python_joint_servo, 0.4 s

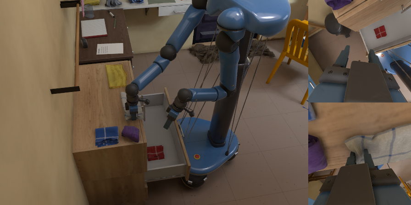R joints -37 46 33 -1 -80 37, 552 139 813, 0 -2 -100, 0 -100 2, 27. L joints 18 -20 132 6 -93 -52, 366 286 879, 35 0 -94, -54 -82 -20, 60. Torso joints 691. Base. Camera 644 1332 2124, -13 -70 -71, -98 17 1
right.servo_j([-0.650, 0.805, 0.583, -0.015, -1.399, 0.648])
right.gripper.move(0.027)
left.servo_j([0.321, -0.343, 2.307, 0.107, -1.626, -0.906])
left.gripper.move(0.060)
torso.move(0.691)
base.move(0.000, 0.000, 0.000)

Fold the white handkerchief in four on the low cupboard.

right.servo_j([-0.640, 0.793, 0.596, -0.015, -1.407, 0.638])
right.gripper.move(0.019)
left.servo_j([0.321, -0.341, 2.306, 0.107, -1.627, -0.906])
